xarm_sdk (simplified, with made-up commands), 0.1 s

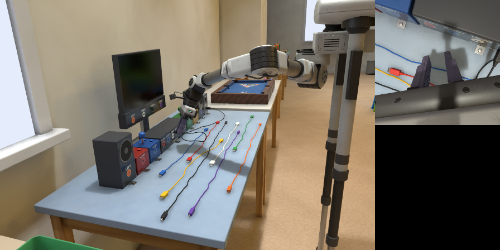R 786 180 95, 36 21 -91, 51 -86 0, 26. Base. Camera 301 1341 500, 34 -89 -29, -94 -34 -6
arm.set_servo_cartesian([786.0, 180.0, 95.0, 179.8, -25.0, 30.7])
arm.set_gripper_position(200)
base.move(0.0, 0.0, 0.0)

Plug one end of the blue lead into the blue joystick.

arm.set_servo_cartesian([781.2, 221.2, 95.3, 179.8, -25.0, 40.7])
base.move(-0.2, 0.0, 0.0)
